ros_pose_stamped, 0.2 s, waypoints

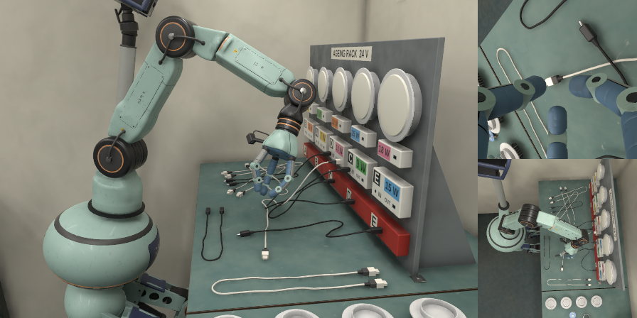R 357 -230 926, -42 -37 -83, 80 29 -53, 24, tips 0 -20 147, 18 10 147, -17 10 146. Base. Camera 247 -1053 1252, 6 96 -29, 100 -7 -4
pose: {position: {x: 0.3569, y: -0.2295, z: 0.9257}, orientation: {x: -0.524, y: -0.800, z: 0.283, w: 0.076}}
gripper: {position: 0.0238}
thumb: {thumb_x: 0.0000, thumb_y: -0.0198, thumb_z: 0.1467}
index: {index_x: 0.0175, index_y: 0.0100, index_z: 0.1466}
middle: {middle_x: -0.0171, middle_y: 0.0098, middle_z: 0.1464}
base: {forward: 0.0000, left: 0.0000, turn_left: 0.000}

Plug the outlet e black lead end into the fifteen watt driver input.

pose: {position: {x: 0.3586, y: -0.2210, z: 0.8947}, orientation: {x: -0.579, y: -0.753, z: 0.273, w: 0.151}}
gripper: {position: 0.0243}
thumb: {thumb_x: 0.0000, thumb_y: -0.0199, thumb_z: 0.1467}
index: {index_x: 0.0177, index_y: 0.0102, index_z: 0.1467}
middle: {middle_x: -0.0178, middle_y: 0.0100, middle_z: 0.1470}
base: {forward: 0.0000, left: -0.0002, turn_left: 0.000}
